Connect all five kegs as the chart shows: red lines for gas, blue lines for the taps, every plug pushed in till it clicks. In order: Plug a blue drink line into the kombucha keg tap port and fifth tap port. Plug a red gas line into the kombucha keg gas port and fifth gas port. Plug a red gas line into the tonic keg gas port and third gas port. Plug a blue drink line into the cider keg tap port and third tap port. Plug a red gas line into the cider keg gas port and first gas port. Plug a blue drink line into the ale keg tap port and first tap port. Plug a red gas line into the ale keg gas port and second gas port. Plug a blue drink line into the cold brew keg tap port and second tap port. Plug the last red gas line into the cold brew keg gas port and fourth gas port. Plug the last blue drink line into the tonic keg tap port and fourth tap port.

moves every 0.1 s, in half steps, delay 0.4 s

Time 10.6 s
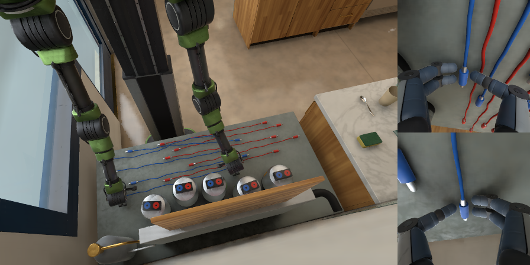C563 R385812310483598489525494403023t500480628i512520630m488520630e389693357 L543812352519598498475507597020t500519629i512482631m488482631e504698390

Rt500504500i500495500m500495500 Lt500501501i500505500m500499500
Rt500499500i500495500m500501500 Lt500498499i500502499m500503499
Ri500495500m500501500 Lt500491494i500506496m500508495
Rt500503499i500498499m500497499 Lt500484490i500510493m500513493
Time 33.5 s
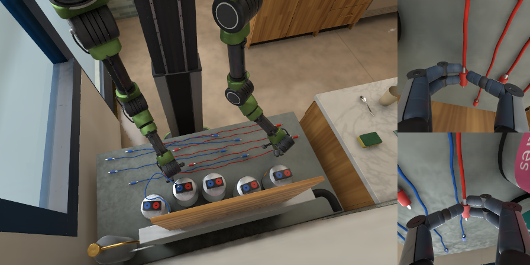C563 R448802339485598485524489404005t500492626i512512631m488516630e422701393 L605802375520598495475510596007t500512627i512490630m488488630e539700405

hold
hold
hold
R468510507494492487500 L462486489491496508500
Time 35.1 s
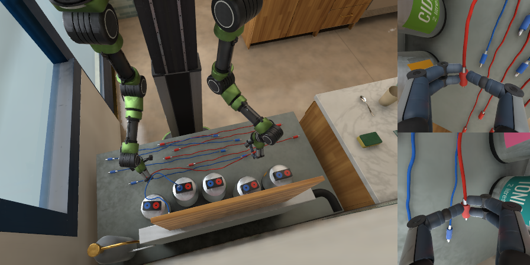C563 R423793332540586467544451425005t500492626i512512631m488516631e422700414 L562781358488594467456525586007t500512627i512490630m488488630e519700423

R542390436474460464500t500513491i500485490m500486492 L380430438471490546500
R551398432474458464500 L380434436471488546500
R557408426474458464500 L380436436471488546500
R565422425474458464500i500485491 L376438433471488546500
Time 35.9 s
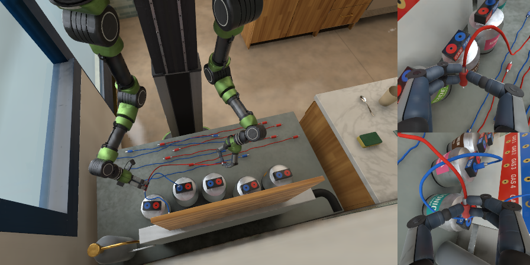C563 R435755309585548478541414470005t500492626i512512631m488516631e418701396 L518757335455562435432523570007t500512627i512490630m488488630e518698435

R604504443479466468500 L384478433473486542500
R582516446484478477500 L411504449478488532500
R552520451491488487500 L443528468486492522500
R524516467 L474528486
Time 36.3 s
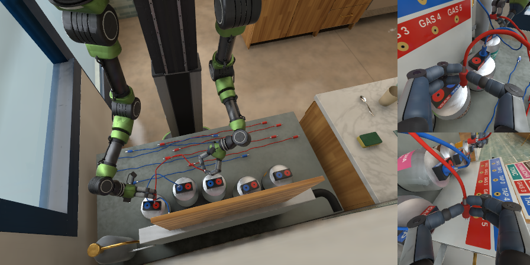C563 R450747296597526496525404492005t500492626i512512631m488516631e415699378 L495747322448535422421515560007t500512627i512490630m488488630e525699435

R510508486 L489516495
Rt500512493i500486492m500487493 L497504502
Rt500508496i500489494m500490495
hold
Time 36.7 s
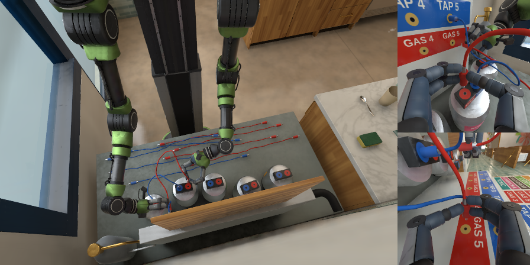C563 R464749287599512509512401503005t500492626i512512631m488516631e416694363 L480748313449516416415507553006t500512626i512490630m488488630e529700428

hold
Rt500509495
hold
hold
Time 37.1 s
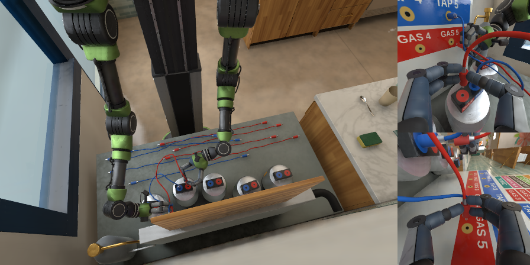C563 R464750286599512508512401504005t500492626i512512632m488515631e416694362 L479749313449515416415507553006t500512626i512489630m488488630e529700427

hold
hold
hold
R502498489 L500512500
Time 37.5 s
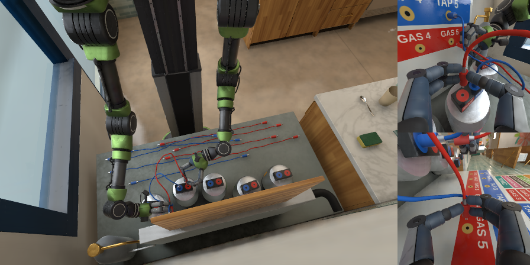C563 R464750286599512508512401503005t500492626i512512632m488515631e416694362 L479749312449515416415507553006t500512626i512489630m488488630e529700427

R505498475500498500500 L499526498
R508496466 L499536498
R510498465498498501500 L501536497
R509498470 L500532500
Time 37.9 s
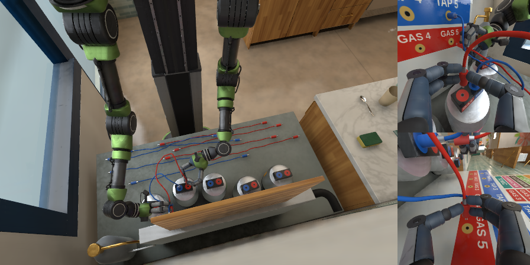C563 R464750286599512508512401503005t500492626i512512632m488515631e416694362 L479749313449515416415507553006t500512626i512489630m488488630e529700427

R506498477 L501524502
L501514504
hold
Rt500510494i500487493m500489494
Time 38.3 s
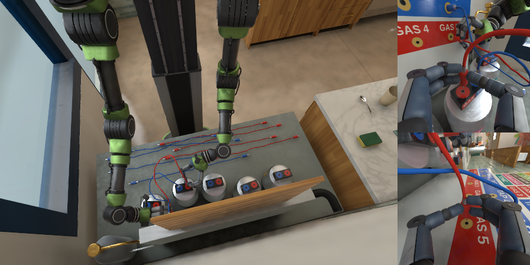C563 R466750279599512509512401504005t500492626i512512632m488515631e416690354 L479756312449515416415506553006t500512626i512489630m488488630e528701423

Rt500509495i500488493m500490494
R502498499
Rt500510494
Rt500511493i500486492m500488493
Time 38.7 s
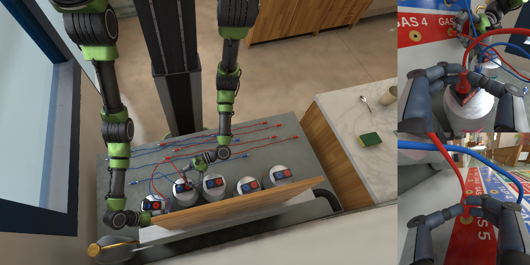C563 R466750277599513509512401504005t500492626i512512632m488515631e416689351 L479758312449515416415507553006t500512626i512489630m488488631e528701422

Rt500513491i500485490m500486492
R502498496 L500506500
R503498491 L500510500
R504498485 L498514501
R503498483 L499516503
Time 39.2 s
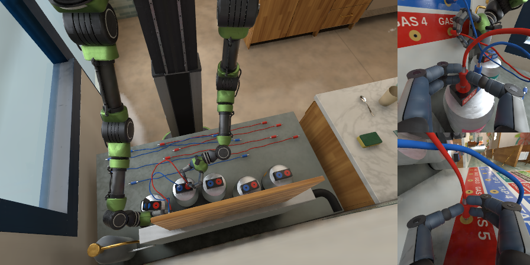C563 R466750277599513509512401504005t500492626i512512632m488515631e417688351 L479758312449515416415507553006t500512626i512489630m488488631e528701422

R504498485 L500514500
R504498485 L501516502
R505498482 L501516502
R505498482 L499518503
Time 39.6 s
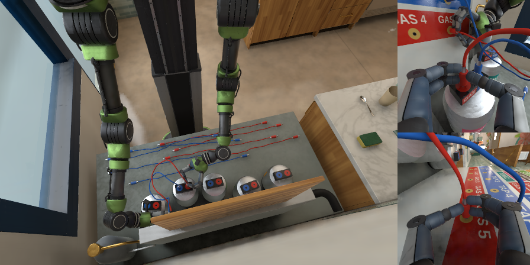C563 R466750276599513510512401504005t500492626i512512631m488515631e417687349 L479759312449515416415507553006t500512626i512489630m488488631e528701420

hold
hold
hold
hold
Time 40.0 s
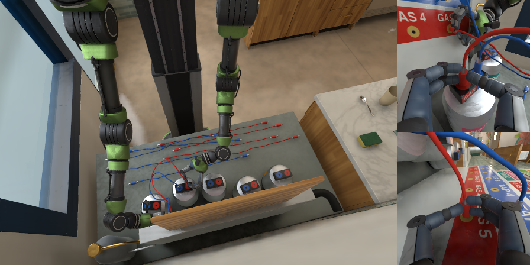C563 R467750275599513509512401504005t500492626i512512631m488515631e417685346 L479761312449515415415507553006t500511626i512489631m488487631e528701419

R501498494i500485491 L501506502t500487492
R501498497500500500500t500509495i500489493m500489494 L501504502t500491495i500509494m500511494
Rt500498500i500499497m500497497 L501502502t500501500i500500498m500501498
R494496499t500488503i500507499m500504499 L503500508t500509503i500492500m500493500
R464490504501502502500t500486504i500509500m500506500 L522492536t500510504i500490500m500492500
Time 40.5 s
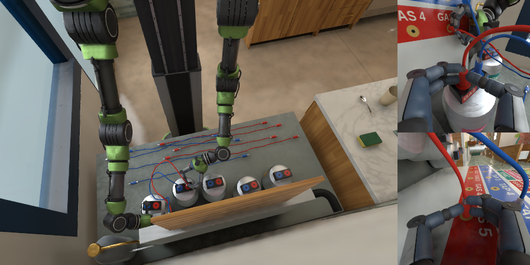C563 R467750275599513509512401504005t500492626i512512631m488515631e417685346 L479761312449515415415507553006t500511626i512489631m488487631e528701419

R432484514502506506500t500487503i500509500m500506500 L541480569t500510503i500490500m500492500
R425478538504512514500t500494501i500505500m500503500 L553468583t500504501i500495500m500496500
R436470562506518520500t500499500i500501500m500501500 L551462584499502498500i500499500
R449466579508522523500 L554464577501502497500
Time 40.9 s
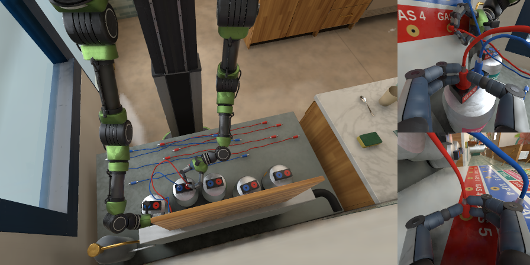C563 R466750274599513509512401504014t500485628i512516630m488517630e416686347 L479761313449516416415507553015t500516628i512485630m488484630e528701422

R458466595509528528500 L574484568506508487500
R461464610511534534500 L602512559513516477500
R469466626511538538500 L623536555518520466500
R476466634511540541500 L629548556522520461500
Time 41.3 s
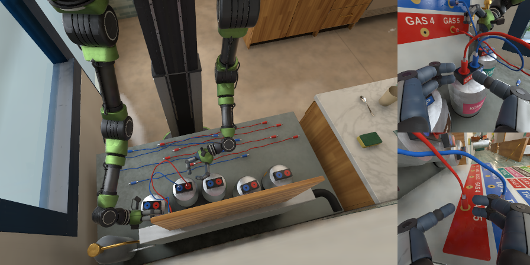C563 R454746281598522502522402500027t500477629i512522631m488521630e414695366 L488756326448516416416507554027t500523630i512479630m488479631e525698437

R485470640511540541500 L629552561524518457500
R490474644511540541500 L628552566525514455500
R495480648511542538500 L625552568524512453500
R495486648512542536500 L623552569524512453500
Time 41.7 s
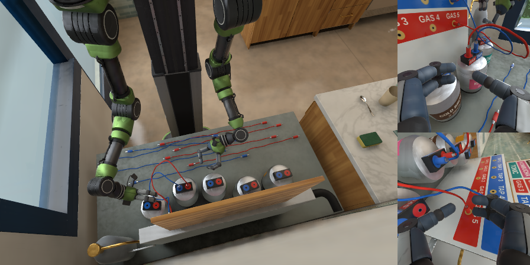C563 R447740300589543484541410487027t500478629i512521631m488521630e418701396 L506758337444530423423515562027t500523629i512479630m488479631e515698435

R493498649511544531500 L621552570526512452500
R491508645512544528500 L621550570526510452500
R492528635515546526500 L620548572526510452500
R493548623517546525500 L617546571527510453500
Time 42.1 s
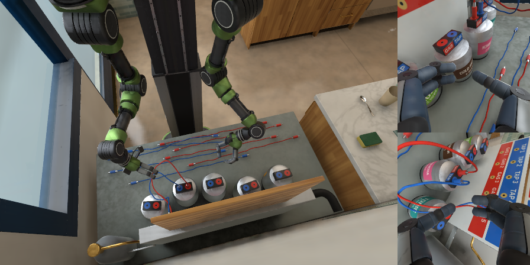C563 R444737325568565466557424469027t500478629i512521631m488521630e419696427 L528768349449555434434524571027t500523629i512479630m488479631e512699428

R494578600518546524500 L617546571527510453500
R501604577521546524500 L619546570527510453500
R507626553523546523500 L620546572527512453500
R514634536524544522500 L623546572528512455500
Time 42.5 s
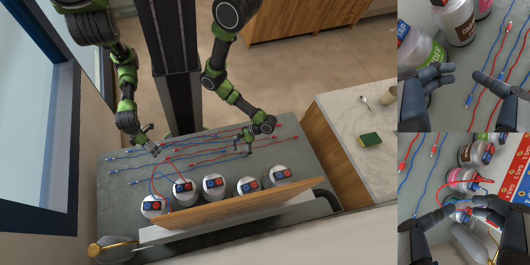C563 R443740350544578456558438447027t500478629i512521631m488521630e401685448 L549778363463576446446530579027t500523629i512479630m488479631e513699423

R518638524524544522500 L624546574528512455500
R522638514524542522500 L622546575528512455500
R521636510523540521500 L619544574528512455500
R522632507522538519500 L616542574526510456500
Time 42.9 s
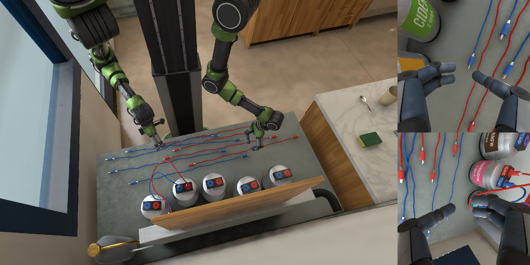C563 R442759363520588458547453425027t500478629i512521631m488521630e384687435 L570786376483590460460530586027t500523629i512479630m488479631e516700419

R518612505518532517500 L600536563522510461500
R514588503516526513500 L581528549518508469500
R507554503511516509500 L552518531513506479500
R502526503
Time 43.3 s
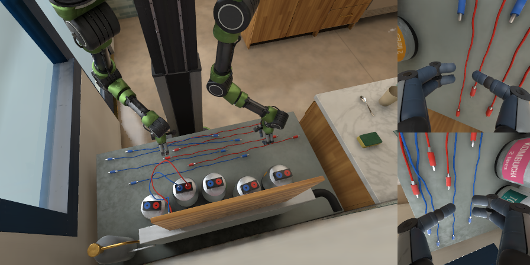C563 R446784366497595468531470410027t500478629i512521631m488521630e394695420 L592795390505597476473524593027t500523629i512479630m488479631e522701416

R499508503
hold
hold
hold
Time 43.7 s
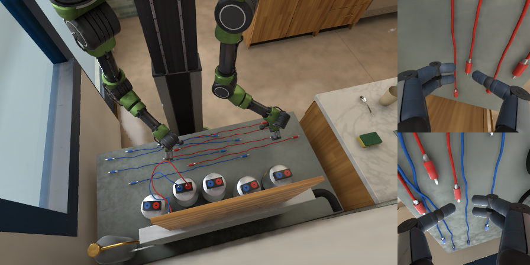C563 R448798366485596478519481404027t500478629i512521631m488521630e403699412 L605799398520597485481519596027t500523629i512479630m488479631e526701414

R498520504499500498500i500499500 L501514502507500500500
R496540508498498497500t500503499i500498499m500498499 L504528502513500501500
R495556511496498498500t500502500i500498500m500498500 L507536503516500502500
R497556509t500503498i500498499m500498499 L507536503513500501500
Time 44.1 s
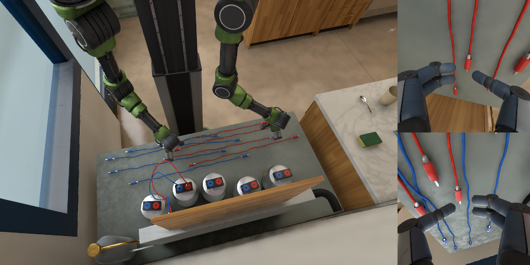C563 R448799367485596478519481404027t500478629i512521631m488521630e403699412 L606799398521597486481518597027t500523629i512479630m488479631e526701414

R498546508503500501500t500500501i500499500m500499500 L502532503510500501500
R498532508510500501500t500500501m500499501 L499530503506500501500
R498518511516500502500 L500524500
R496510512517500503500 L498522501503500501500
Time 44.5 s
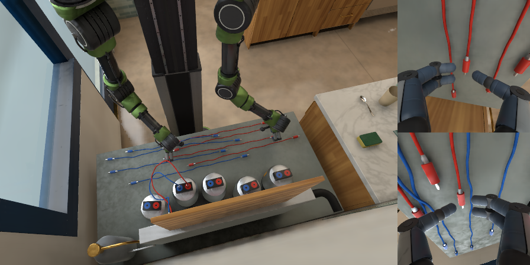C563 R447806368486596477519479404023t500480629i512520630m488520630e405699410 L606804399520598493481511598027t500523629i512479630m488479631e532701412

R496506512517500503500 L500518500
R497504509514500503500 L498516501
Rt500498501 L498510501
Rt500497501
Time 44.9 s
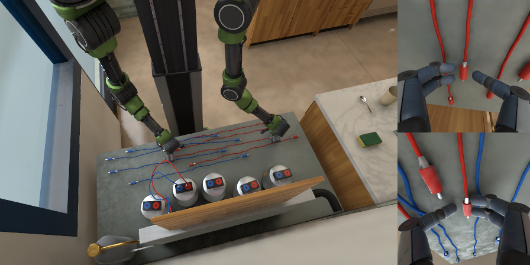C563 R447812369486597482520485403021t500481629i512519630m488519631e409700406 L607810399520598496481508598027t500523629i512479630m488479631e537701410

R498502504 Lt500500501
hold
Rt500497502
Rt500496502
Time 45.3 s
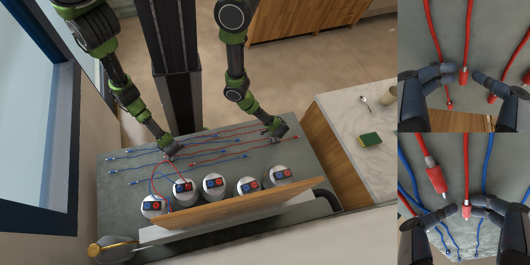C563 R447812371484598490520493402020t500482629i512519630m488519631e411700405 L607812399520598497481507598026t500522629i512479630m488479631e539700409

Rt500503502i500495501m500495500 Lt500496501i500505500m500505500
Rt500503501
R498504501t500504501i500495500m500495500 Lt500496501i500505500m500505500
Rt500504501i500494500m500494500 Lt500496501i500505500m500505500
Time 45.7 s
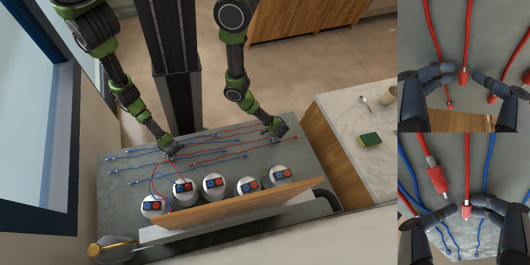C563 R447812371484598490520493402021t500481628i512519630m488519631e411701405 L607812399520598497481506598026t500522629i512479630m488479631e539700409

Rt500504501i500494500m500495500 Lt500496501i500505500m500505500
Rt500501500i500498499m500498499 Lt500496501i500505500m500505500
Rt500509495i500493496m500492496 Lt500501501i500505500m500500499
Rt500515489i500488492m500487492 Lt500499499i500501499m500502499
